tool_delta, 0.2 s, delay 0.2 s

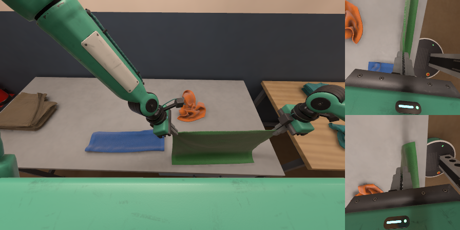R 446 499 266, -8 100 0, 0 0 -100, 3. L 8 481 255, 46 89 0, 0 0 -100, 3. Base. Head 0 54. Camera 1538, 0 81 58, 100 0 0

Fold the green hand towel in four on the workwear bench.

R500500500500500500497 L500500500500500500497 B500500500
